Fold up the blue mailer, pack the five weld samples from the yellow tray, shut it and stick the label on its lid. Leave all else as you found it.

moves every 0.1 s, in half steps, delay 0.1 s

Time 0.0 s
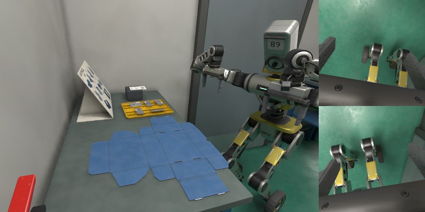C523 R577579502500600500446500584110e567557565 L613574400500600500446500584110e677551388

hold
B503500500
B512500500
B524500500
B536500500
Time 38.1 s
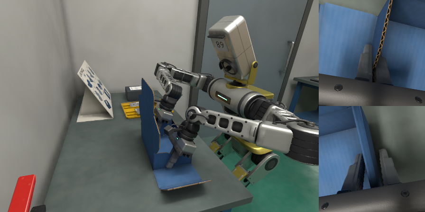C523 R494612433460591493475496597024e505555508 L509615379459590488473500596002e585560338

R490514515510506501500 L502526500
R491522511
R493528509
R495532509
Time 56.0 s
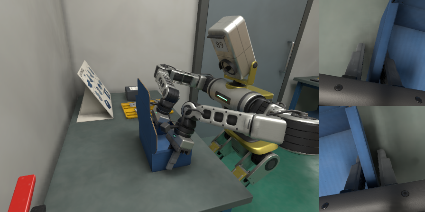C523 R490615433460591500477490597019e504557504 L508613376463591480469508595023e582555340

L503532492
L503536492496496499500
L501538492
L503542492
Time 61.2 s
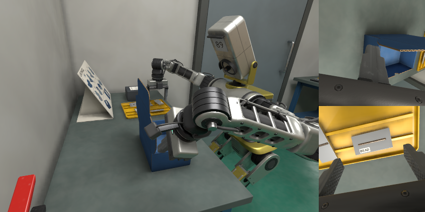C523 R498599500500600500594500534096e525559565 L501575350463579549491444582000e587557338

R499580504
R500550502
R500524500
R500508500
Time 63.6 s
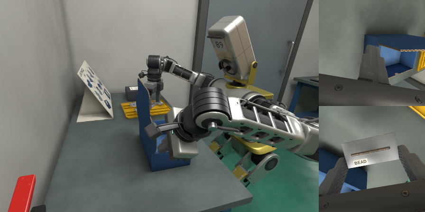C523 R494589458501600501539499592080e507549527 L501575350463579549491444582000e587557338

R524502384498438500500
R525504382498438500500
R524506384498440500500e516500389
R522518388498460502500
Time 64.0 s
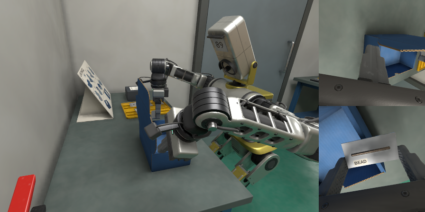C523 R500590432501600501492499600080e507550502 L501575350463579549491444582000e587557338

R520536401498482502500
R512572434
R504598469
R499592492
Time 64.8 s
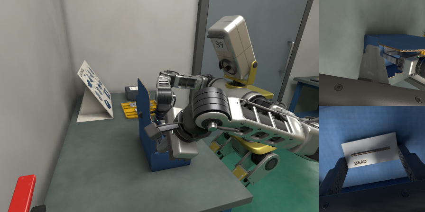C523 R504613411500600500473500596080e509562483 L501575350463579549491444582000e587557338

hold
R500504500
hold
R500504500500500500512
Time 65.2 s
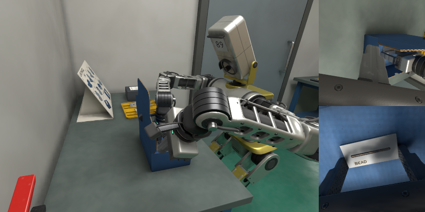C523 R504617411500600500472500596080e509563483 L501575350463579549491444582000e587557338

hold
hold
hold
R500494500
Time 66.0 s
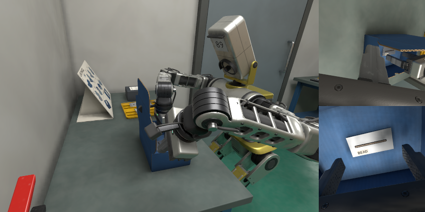C523 R504604411500600500472500596092e510558483 L501575350463579549491444582000e587557338

R489428556
R481460587500498500500
R475482604500496500500
R477492608502494500500e483496603
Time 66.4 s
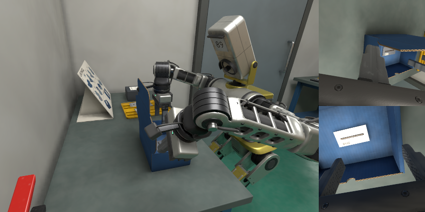C523 R501590425500600500471500596092e509550493 L501575350463579549491444582000e587557338

R478498610502494498500e489500604
R476500610
R475500608500496500500
R473502606500494500500
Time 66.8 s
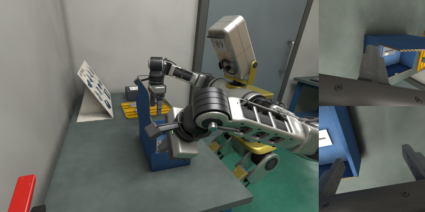C523 R495589449500600500468500595092e506551516 L501575350463579549491444582000e587557338

R465508605502494500500
R454516601502496500500
R445522594502496500500
R443526590502494500500
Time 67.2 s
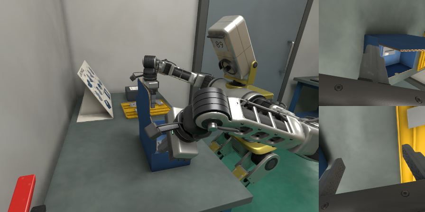C523 R488591469500600500464500593092e508555536 L501575350463579549491444582000e587557338

R441528588500494500500e521516554
R440528586500496500500
R452520571
R466516551
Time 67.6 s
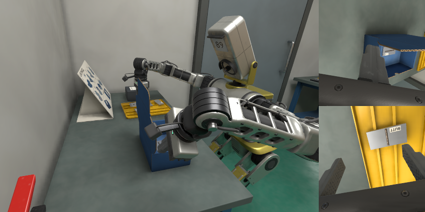C523 R474598490500600500461500592092e512560548 L501575350463579549491444582000e587557338

R483508526
hold
hold
hold
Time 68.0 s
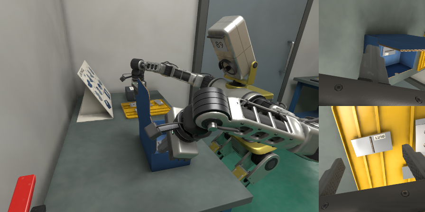C523 R470599495500600500461500592092e513562551 L501575350463579549491444582000e587557338

hold
hold
R500544500500498500500
R502584500
R500580502
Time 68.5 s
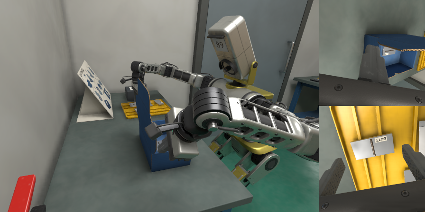C523 R471605495500600500460500592092e513563551 L501575350463579549491444582000e587557338

R500548500
R500522500
hold
R500502500
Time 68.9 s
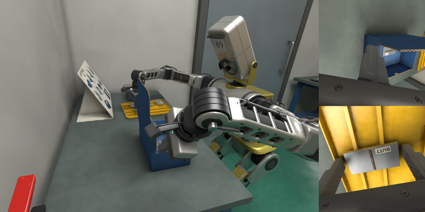C523 R471615495500600500460500592092e513568552 L501575350463579549491444582000e587557338

R500500500500500500484
hold
hold
hold
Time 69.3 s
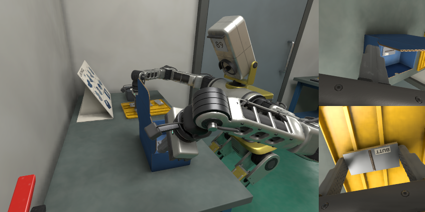C523 R471615495500600500460500592080e513568552 L501575350463579549491444582000e587557338

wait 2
R503450496
R510406485
R530404454500502500500
R549434427500504500500e485460460
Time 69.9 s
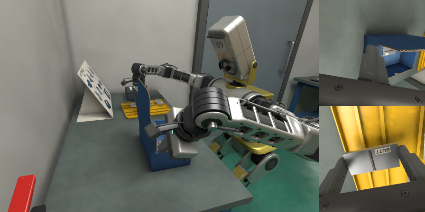C523 R472602492500600500460500592080e513564551 L501575350463579549491444582000e587557338

R559454410500506500500
R563464405500506500500
R562470403500506498500
R556472400500506498500
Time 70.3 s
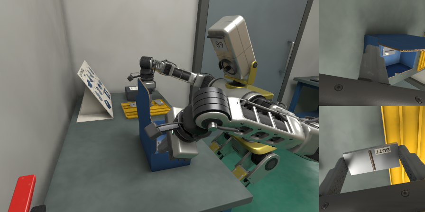C523 R486593473500600501464499593080e509557540 L501575350463579549491444582000e587557338

R547482393500504500500
R536492389500504500500e490474406
R530498385498506500500
R526502384498506500500
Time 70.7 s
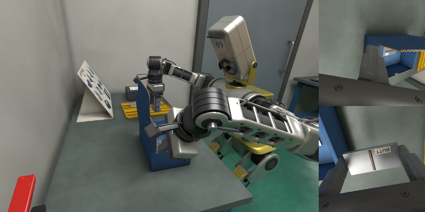C523 R495589449500600501468499595080e506552521 L501575350463579549491444582000e587557338

R526504384498506500500
R524504384
R524512386498502500500
R521530395
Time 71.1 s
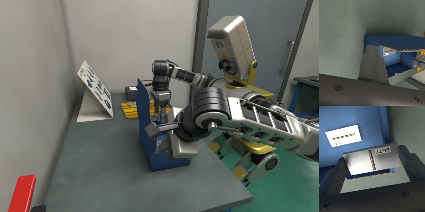C523 R502590424500600500471500596080e508550497 L501575350463579549491444582000e587557338

R513566430
R506596465
R499590490
R500568498500500500500
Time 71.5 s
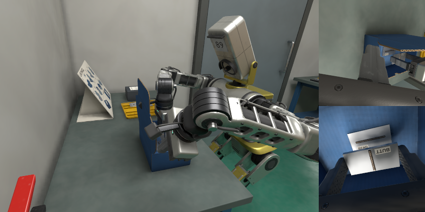C523 R505606411500600500472500596080e511556482 L501575350463579549491444582000e587557338

R498548500
R498534500
R500518502
hold
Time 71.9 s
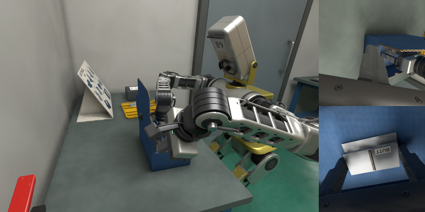C523 R504615411500600500472500596080e509562482 L501575350463579549491444582000e587557338

hold
hold
R500504500500500500512
hold
hold
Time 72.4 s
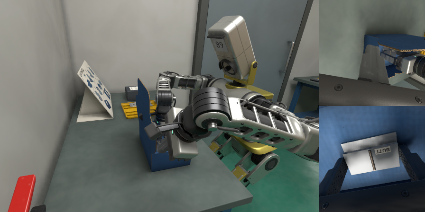C523 R505616411500600501472499596092e509562482 L501575350463579549491444582000e587557338

hold
R500472500
R498422500
R497390510
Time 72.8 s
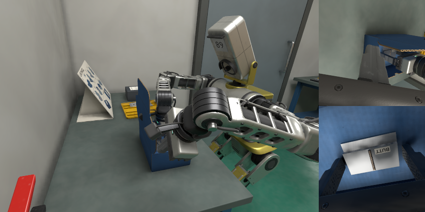C523 R504614411500600500472500596092e509562483 L501575350463579549491444582000e587557338

R496390529
R487416558500504500500e496452551
R479454591500512500500
R474484612500526500494
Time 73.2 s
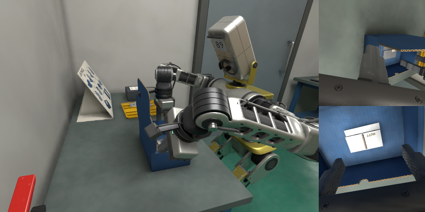C523 R503592417500600500473500596092e510550488 L501575350463579549491444582000e587557338

R475496618500540498500
R475498618502550498492
R475498618502552500500
R475500620502552500492
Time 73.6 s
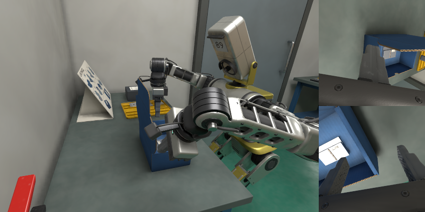C523 R497589442500600500500500600078e506550512 L501575350463579549491444582000e587557338

R477504620500552500500e518506609
R479508620500552500492e525510606
R481512619502552498500e533514601
R481518619502552498492
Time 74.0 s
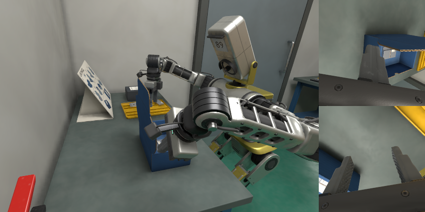C523 R492590468499600499538501592062e509551537 L501575350463579549491444582000e587557338

R481518617502550500500
R483518617502550500496
R483518617500550500500
R483518619500552500500
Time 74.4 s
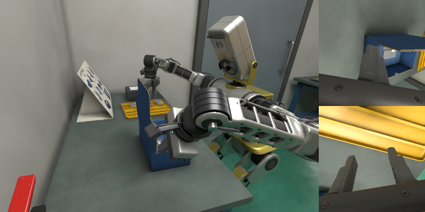C523 R487594494500600500571500571050e518557557 L501575350463579549491444582000e587557338

R483520619502550500500
R483518605502538500500
R488512580502518500500
R492506549
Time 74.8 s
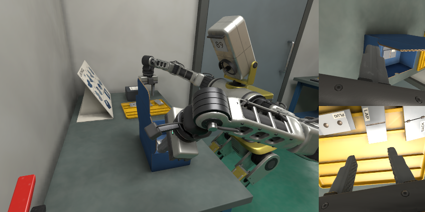C523 R483598519500600500591500542050e530564570 L501575350463579549491444582000e587557338

R497502521
hold
hold
R534502510500496500500
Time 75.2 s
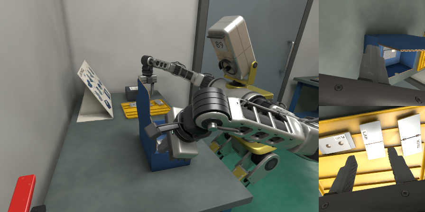C523 R482599526500600500592500540050e532565573 L501575350463579549491444582000e587557338

R567504520500492500500
R578510526500490500500
R569520523500492500500
R546544514500494500500
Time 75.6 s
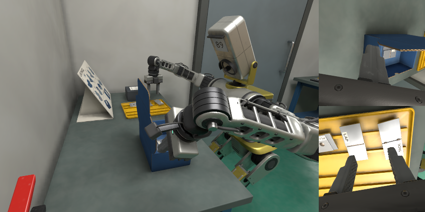C523 R493600530500600500590500544050e541569579 L501575350463579549491444582000e587557338

R521566505500496500500
R506564501
R502546502
R500524500
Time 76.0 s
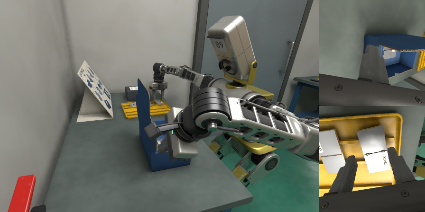C523 R500612532500600501588500547050e548573582 L501575350463579549491444582000e587557338

hold
R500512500498498498487
hold
hold
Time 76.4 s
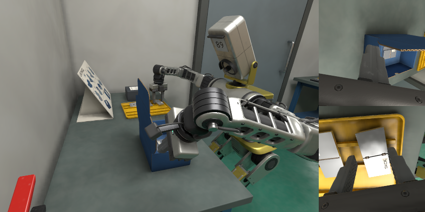C523 R500613532500600501588499548041e549573582 L501575350463579549491444582000e587557338

hold
hold
hold
R500512500500500500513
hold
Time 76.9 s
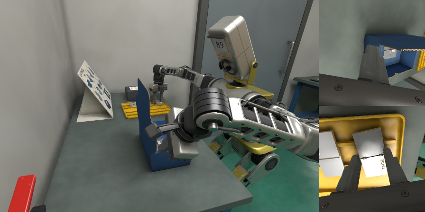C523 R500613532500600500588500548038e549573583 L501575350463579549491444582000e587557338

R502512502
hold
R502496502
R502468502
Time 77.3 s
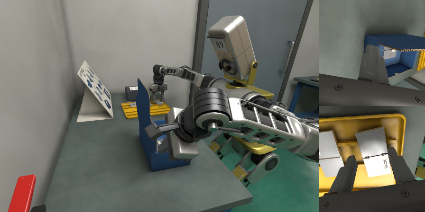C523 R500613532500600500588500548050e549573582 L501575350463579549491444582000e587557338

R500440500
R500430498
R498446500
R500474500
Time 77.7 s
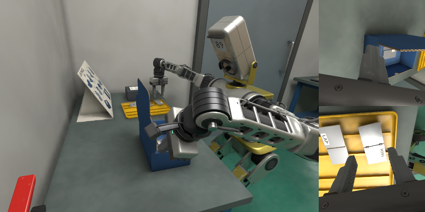C523 R500601532500600500588500548050e547572582 L501575350463579549491444582000e587557338

hold
hold
hold
R500542500
R500580502
